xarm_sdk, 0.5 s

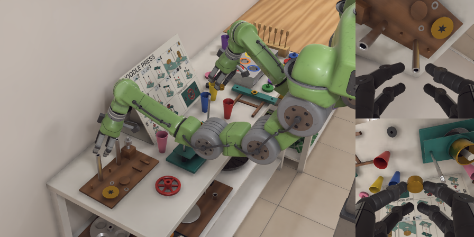R 514 -205 249, 34 -7 -94, 18 98 -1, 22, tips 18 -18 147, 18 20 147, -18 11 145, -18 -9 145. L 714 249 165, 33 20 -92, -50 87 0, 31, tips 18 23 146, 18 -23 146, -18 -23 147, -18 23 147. Base. Camera -119 1117 1216, 41 -67 -62, -85 -53 1
right.set_servo_cartesian([513.5, -205.1, 249.0, -179.3, 20.5, 170.1])
right.set_gripper_position(147)
right.move_thumb(18.4, -17.8, 146.9)
right.move_index(18.4, 20.0, 146.9)
right.move_middle(-18.4, 10.9, 144.8)
right.move_ring(-18.4, -9.2, 145.2)
left.set_servo_cartesian([713.9, 249.4, 165.0, 179.8, 22.7, -150.0])
left.set_gripper_position(206)
left.move_thumb(18.3, 23.2, 146.3)
left.move_index(18.4, -23.3, 146.2)
left.move_middle(-18.4, -22.7, 146.6)
left.move_ring(-18.4, 22.8, 146.5)
base.move(0.0, 0.0, 0.0)

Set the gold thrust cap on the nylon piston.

right.set_servo_cartesian([538.6, -92.5, 234.2, -179.6, 20.4, 168.0])
right.set_gripper_position(43)
right.move_thumb(18.4, -11.8, 144.9)
right.move_index(18.4, 12.0, 144.9)
right.move_middle(-18.4, 9.9, 144.8)
right.move_ring(-18.4, -8.2, 144.2)
left.set_servo_cartesian([713.9, 249.9, 161.0, 180.0, 23.0, -149.9])
left.set_gripper_position(207)
left.move_thumb(18.3, 23.3, 146.2)
left.move_index(18.4, -23.5, 146.2)
left.move_middle(-18.4, -22.9, 146.6)
left.move_ring(-18.4, 22.6, 146.5)
